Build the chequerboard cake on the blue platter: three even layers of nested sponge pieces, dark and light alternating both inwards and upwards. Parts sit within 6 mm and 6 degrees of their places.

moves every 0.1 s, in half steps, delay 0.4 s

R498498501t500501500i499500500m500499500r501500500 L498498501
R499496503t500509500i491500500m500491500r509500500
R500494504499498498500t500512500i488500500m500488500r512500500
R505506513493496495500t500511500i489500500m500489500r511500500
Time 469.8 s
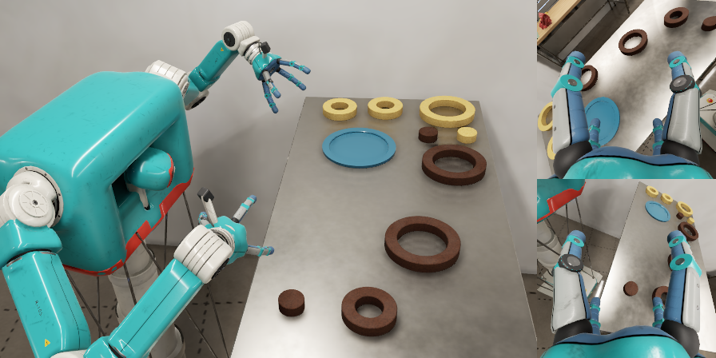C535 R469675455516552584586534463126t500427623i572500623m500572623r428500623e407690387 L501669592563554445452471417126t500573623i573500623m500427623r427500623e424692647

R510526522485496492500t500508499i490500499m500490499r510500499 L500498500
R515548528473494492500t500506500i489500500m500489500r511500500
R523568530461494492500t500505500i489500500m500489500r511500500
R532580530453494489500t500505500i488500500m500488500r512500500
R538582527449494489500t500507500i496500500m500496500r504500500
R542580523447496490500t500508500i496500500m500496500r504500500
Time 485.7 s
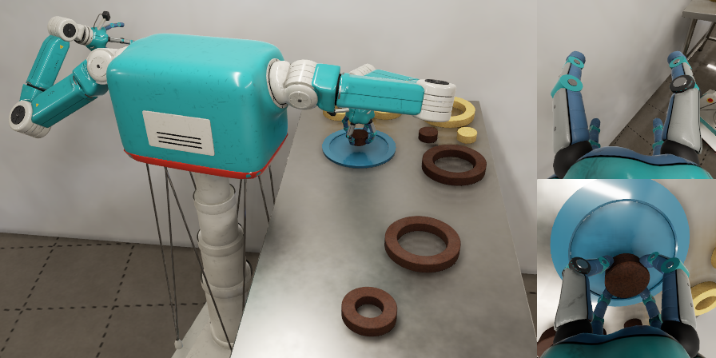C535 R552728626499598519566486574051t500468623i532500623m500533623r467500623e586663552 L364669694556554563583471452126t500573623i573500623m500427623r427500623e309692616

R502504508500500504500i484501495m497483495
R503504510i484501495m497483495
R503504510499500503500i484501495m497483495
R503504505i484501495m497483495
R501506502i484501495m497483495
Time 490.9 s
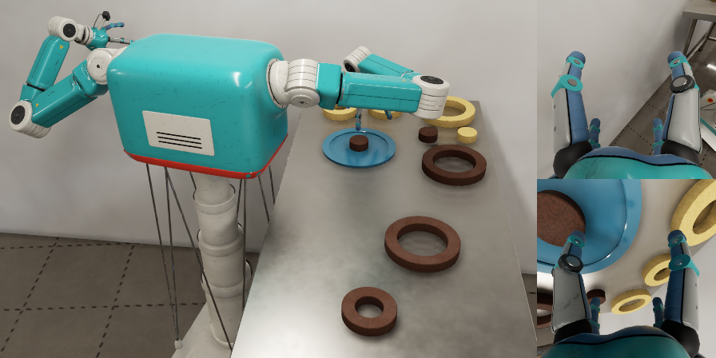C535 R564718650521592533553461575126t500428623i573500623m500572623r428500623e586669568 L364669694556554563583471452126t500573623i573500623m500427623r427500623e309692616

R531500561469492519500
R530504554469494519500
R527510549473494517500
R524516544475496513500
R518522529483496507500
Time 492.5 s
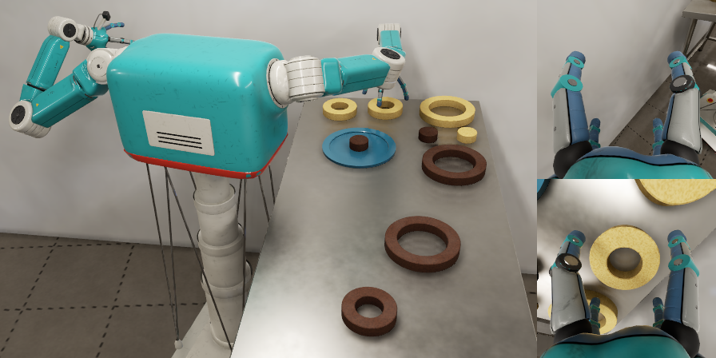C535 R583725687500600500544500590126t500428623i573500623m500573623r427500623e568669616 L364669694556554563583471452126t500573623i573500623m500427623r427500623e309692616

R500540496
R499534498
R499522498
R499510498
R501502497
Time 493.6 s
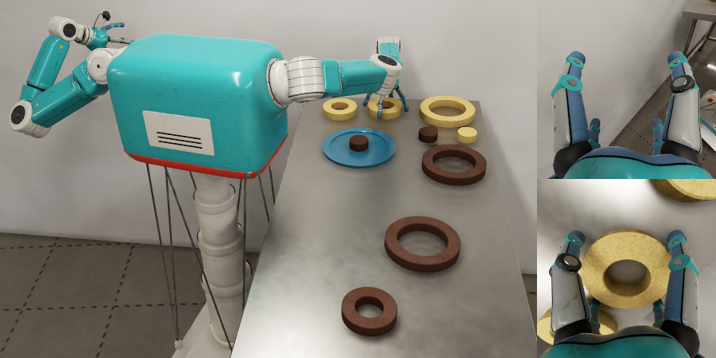C535 R584735686500600500544500590126t500428623i573500623m500573623r427500623e566674616 L364669694556554563583471452126t500573623i573500623m500427623r427500623e309692616

Rt500503500i495500500m500495500r505500500
Rt500502500i495500500m500495500r505500500
Rt500500501i499500500m500501500r505500500
Rt500504502i492500502m500492502r508500502
Rt500510503i482500503m500482503r516500503
Rt500516502i474500503m500474502r524500502
Rr524500502
hold
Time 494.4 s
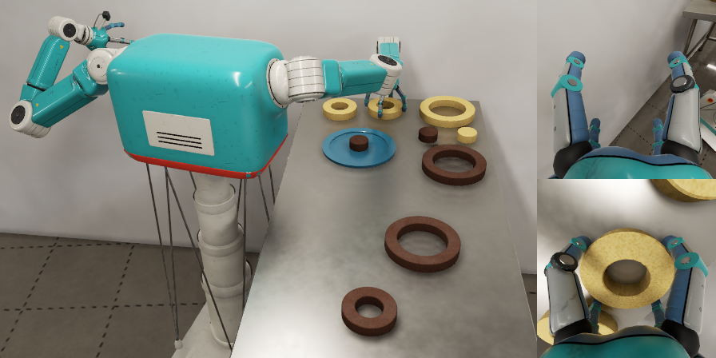C535 R584735686500600500544500590116t500435623i565500623m500565623r436500623e566674616 L364669694556554563583471452126t500573623i573500623m500427623r427500623e309692616

R500496500r524500501
R499482498500498500500
R496468493500494500500
R486456474500484500500
R473454451498474501500e547488440
R464462431498468501500e552490424
R457472421499466503500e546494418
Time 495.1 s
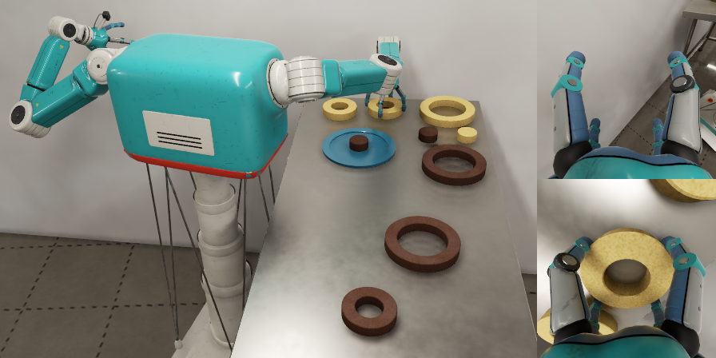C535 R584734686500600500543500590112t500437624i564500623m500563624r438500624e566674616 L364669694556554563583471452126t500573623i573500623m500427623r427500623e309692616

R453480418501466502500
R453482414501464502500
R453484414498464501500
R454484416498464501500
R452486417499464503500
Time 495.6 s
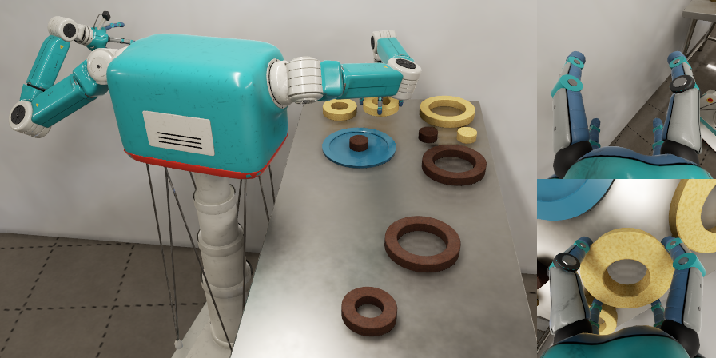C535 R577725673500600500521500598112t500437624i564500623m500563624r438500624e577671600 L364669694556554563583471452126t500573623i573500623m500427623r427500623e309692616

R453486418499466503500
R455486417499466503500
R456490419498466501500
R463500432498472501500
R470510446498476501500
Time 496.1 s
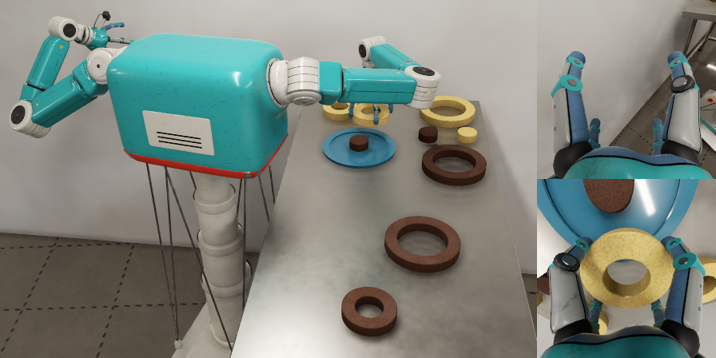C535 R564721650501600500488500599112t500437624i564500623m500563624r438500624e585668580 L364669694556554563583471452126t500573623i573500623m500427623r427500623e309692616

R483516468499484503500
R492516486501492502500
R498510496500498500500
R500502500
hold
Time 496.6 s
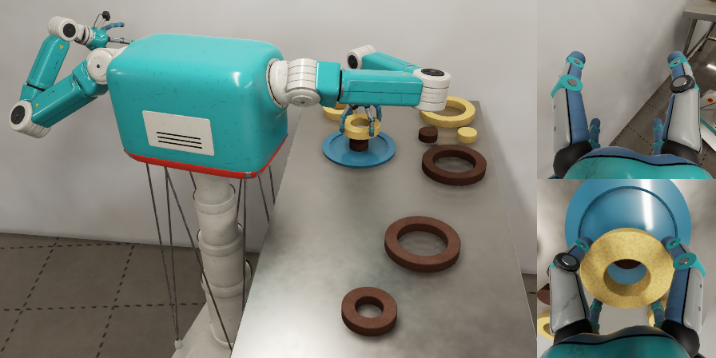C535 R554721630500600500461501592112t500437624i564500623m500563624r438500624e587663566 L364669694556554563583471452126t500573623i573500623m500427623r427500623e309692616

hold
hold
hold
hold
R500500500
R499504498502500499500
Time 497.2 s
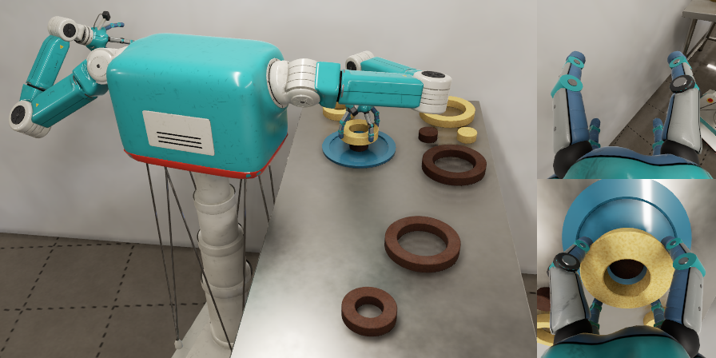C535 R553724629500600500458500591112t500437624i564500623m500563624r438500624e587664565 L364669694556554563583471452126t500573623i573500623m500427623r427500623e309692616

R501508497
R501508497502500499500
R499508498
R499510498
R500510500
R500508500
R500508500
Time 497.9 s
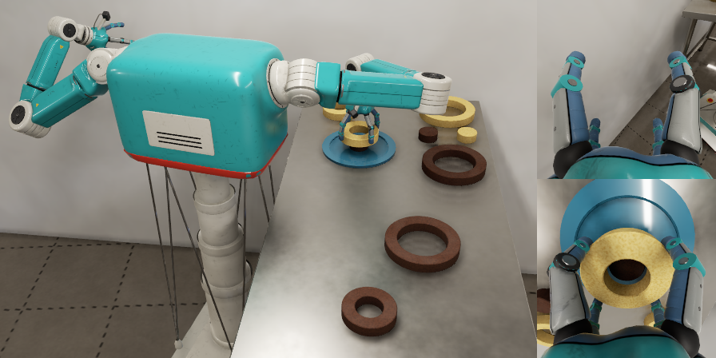C535 R553726629500600501458500591112t500437624i564500623m500563624r438500624e587665564 L364669694556554563583471452126t500573623i573500623m500427623r427500623e309692616

R499510498i476499502m499476502
R499510498i476499502m499476502
R500508500i476499502m499476501r524499501
R500508500i476499502m499476501r524499501
R499508498i476499502m499476501r524499501
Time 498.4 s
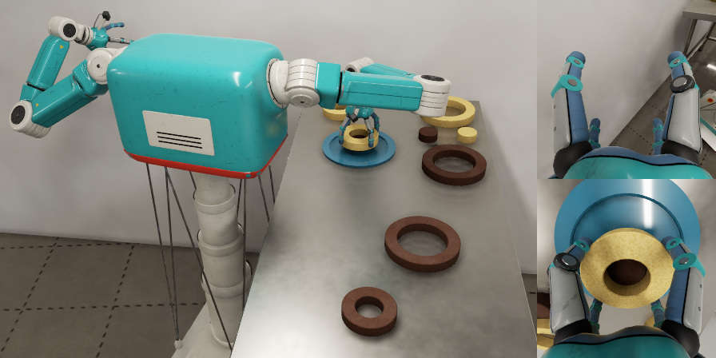C535 R553729629500600501458499591112t500437624i564500623m500563624r438500624e586667564 L364669694556554563583471452126t500573623i573500623m500427623r427500623e309692616

R499508498i476499502m499476502
R500508500i476499502m498476502
R500506500i476499502m498476502
R500502500i476499502m498476502
R500500500i476499502m498476501r524499501
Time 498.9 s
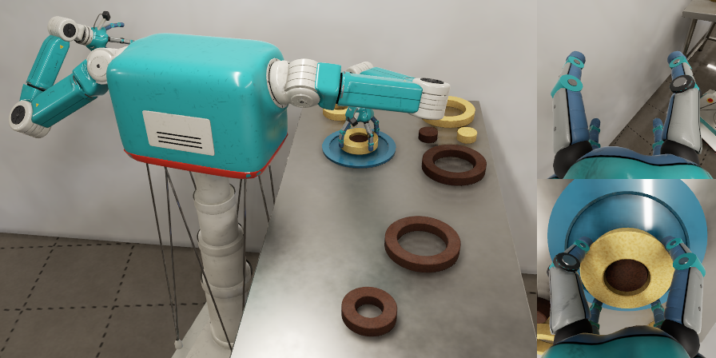C535 R553732629500600501458500591112t500437624i564500623m500563624r438500624e586668564 L364669694556554563583471452126t500573623i573500623m500427623r427500623e309692616

R500500500i476499502m498476502r524499502
Ri476499502m498476502r524499502
Ri476499502m498476502r524499502
Ri476499502m498476501r524499501
Ri476499502m498476502r524499501
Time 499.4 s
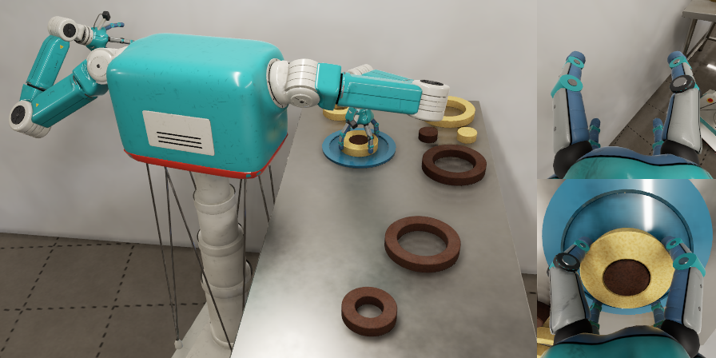C535 R553734629500600501458499591112t500437624i564500623m500563624r438500624e586669564 L364669694556554563583471452126t500573623i573500623m500427623r427500623e309692616

Rt499513502i482499502m498477502r518499502
Rt500509502i489499503m499483502r510499502
Rt500501502i508500499m499495503r491500499
Rt500496501i524500491m500505501r481500495
Rt500493499i526500489m500509499r473500489
Rt500493499i523500487
Ri513500491r486500492
R499498498t500498499i507500494r492500494
Ri504500497r493500495
R500492500t500506499m500494500
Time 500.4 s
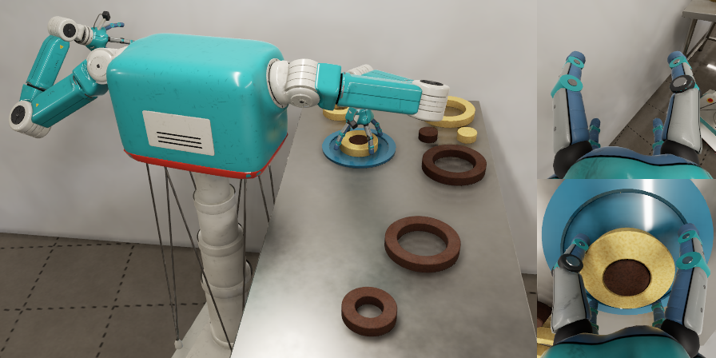C535 R553734629500600501458500591124t500431624i586500616m500569624r418500618e586669564 L364669694556554563583471452126t500573623i573500623m500427623r427500623e309692616

R500476500t500512500m500488500
R505458497504498498500t500512500m500488500r499500499
R518446490506494494500t500510500m500489500
R533446485509490488500t500500501m500495501
R548460476515488481500t500504501i498500502m500489501r502500501
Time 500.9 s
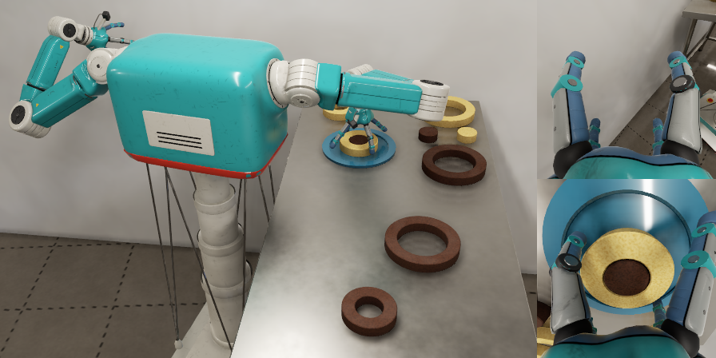C535 R553734629500600501458500591124t500431623i597500608m500569623r404500609e586669564 L364669694556554563583471452126t500573623i573500623m500427623r427500623e309692616

R563476470516488475500t500498500i500500499m500496500r499500499
R577486465515486474500t500508499m500490499
R584490461511484474500t500509499i501500499m500490499
R592492459502484478500t500511499m500489499
R594492460491486484500t500508500m500488500
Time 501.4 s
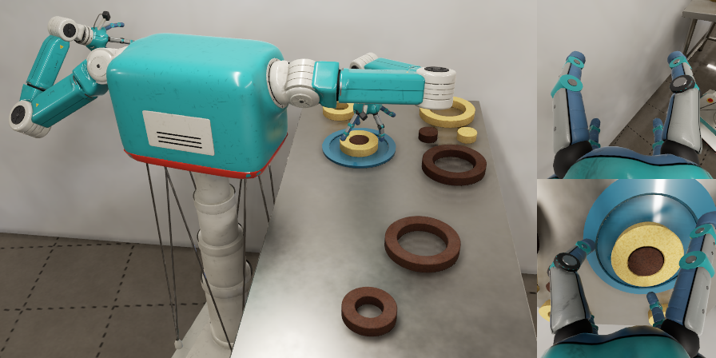C535 R562722625511599510451497587099t500441624i596500609m500554624r407500611e587657557 L364669694556554563583471452126t500573623i573500623m500427623r427500623e309692616

R586494465477488492500t500507500m500488500
R573496471468492499500t500506500m500488500
R561498478464496506500t500507500m500495500
R549502482465496510500t500511500m500495500
R545508482467496511500t500512500m500496500
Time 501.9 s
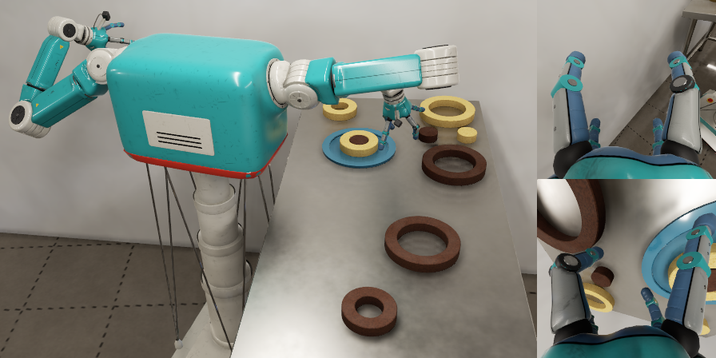C535 R586720615528595514439506579073t500453623i594500610m500540623r406500610e583638543 L364669694556554563583471452126t500573623i573500623m500427623r427500623e309692616

R539514483475496509500t500504500m500497500
R527518487485496506500t500506498i500500499m500488497r499500499
R517518493492496502500t500504500i502500498m500499500r498500498
R505510497t500506499i501500499m500494498r499500499
R502502499t500499501i503500498m500504501r498500498
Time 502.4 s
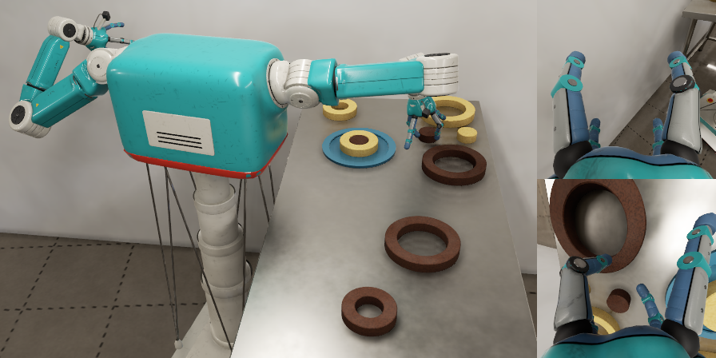C535 R601721609521597486434525571049t500467623i595500610m500530623r406500610e585644547 L364669694556554563583471452126t500573623i573500623m500427623r427500623e309692616

R500498500500500500500t500500501i503500497m500504501r497500497
hold
Rt500501500
hold
hold
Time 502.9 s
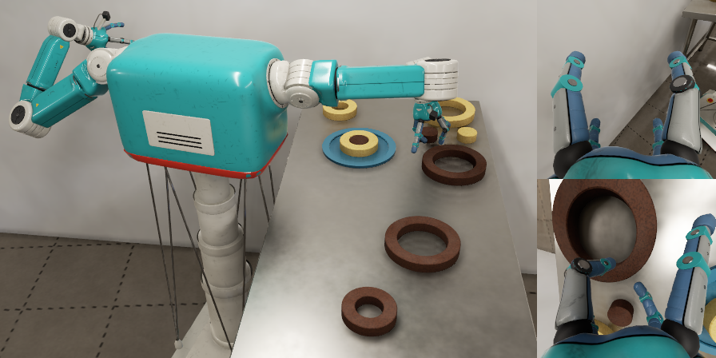C535 R604725608520596481432528568041t500471623i594500610m500525622r406500611e586649550 L364669694556554563583471452126t500573623i573500623m500427623r427500623e309692616

R499512498
R498526496
R500540496498500501500
R501544497
R499538498
R499524498
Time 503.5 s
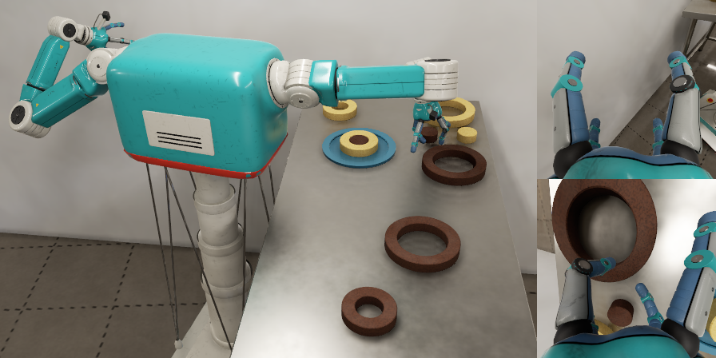C535 R604726608520596481432527568043t500471623i596500608m500529623r406500611e586649550 L364669694556554563583471452126t500573623i573500623m500427623r427500623e309692616

R499510498
hold
hold
Rt500504500m500496500r497500498
Rt500505500m500495500
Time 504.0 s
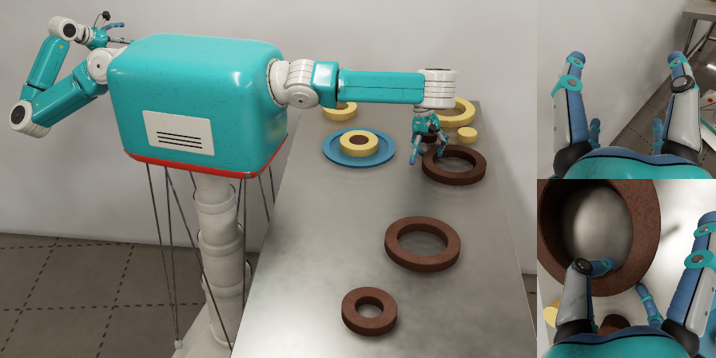C535 R604736607519596480432528568043t500471623i596500608m500529623r406500611e586655551 L364669694556554563583471452126t500573623i573500623m500427623r427500623e309692616

hold
Rt500505500m500495500
Rt500505500m500495500
Rt500505500m500495500
Rt500499500m500495500
Rt500501500m500499500
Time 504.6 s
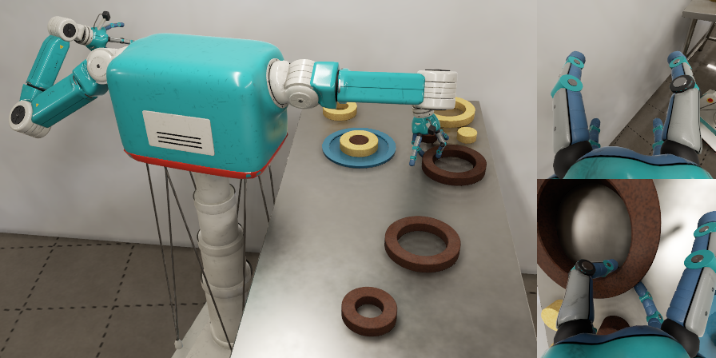C535 R604736607519596480432528568035t500476623i596500608m500525623r404500609e586656551 L364669694556554563583471452126t500573623i573500623m500427623r427500623e309692616

Rt500507497i498500502m500491496r502500501
Rt500514494i496500504m500482491r505500504
Rt500518491i495500504m500476486r505500504
Ri495500504r505500504
R500494500i495500504r505500504
R498480501500498500500i495500504r505500504
